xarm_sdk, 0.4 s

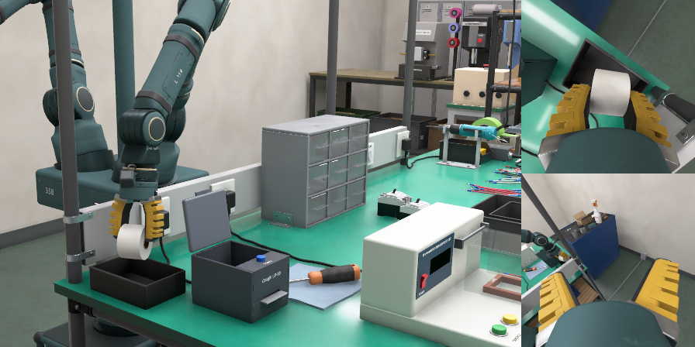R 411 -89 424, 65 69 -32, 72 -69 -4, 87. L 422 487 114, 19 9 -98, 41 -91 0, 43. Camera 1258 1426 517, -77 -60 -23, -61 79 1
right.set_servo_cartesian([411.5, -89.3, 423.9, -173.1, -71.0, 39.5])
right.set_gripper_position(848)
left.set_servo_cartesian([421.6, 487.0, 114.4, -180.0, -12.2, 24.1])
left.set_gripper_position(418)

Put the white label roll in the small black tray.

right.set_servo_cartesian([411.5, -89.2, 424.0, -173.1, -71.0, 39.5])
left.set_servo_cartesian([421.6, 487.4, 101.9, -180.0, -12.1, 24.2])
left.set_gripper_position(316)
